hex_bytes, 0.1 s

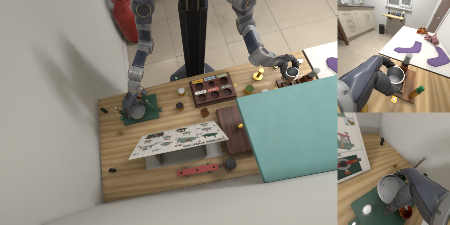R -329 929 332, 15 97 -20, -80 0 -60, 96, tips 12 -15 122, 22 111 122, 4 110 125, -10 42 56, -22 42 51. L 486 879 470, 51 72 -47, -68 0 -73, 50, tips 16 -15 124, 24 -79 125, 7 -81 125, -10 -43 55, -22 -42 51. Base. Camera 999, -15 94 31, 99 16 0

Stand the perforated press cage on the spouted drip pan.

8358057338008008000008008008008008008008008008008008008008008008007DE8DD79578A7FC87CA15800800800800800800800800800800800800800800800800800800
